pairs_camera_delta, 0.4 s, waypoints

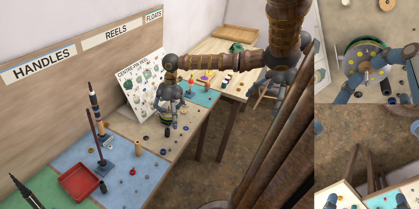R 559 -31 955, 0 78 63, -95 -20 24, 195, tips 0 -110 179, 109 0 179, 0 109 179, -109 0 179. L 61 33 1050, 0 78 63, 98 -13 16, 25, tips 0 22 163, 127 0 173, 0 -22 163, -122 0 174. Base. Camera 764, 0 -78 -63

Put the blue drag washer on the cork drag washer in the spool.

R: position x=+0 y=+0 z=+0 | L: position x=+0 y=+0 z=+0 grip=+17 thumb thumb_x=+0 thumb_y=+8 thumb_z=+0 index index_x=+14 index_y=+0 index_z=-10 middle middle_x=+0 middle_y=-9 middle_z=+0 ring ring_x=-16 ring_y=+0 ring_z=-10 | base forward=+0 left=+0 turn_left=+0.0
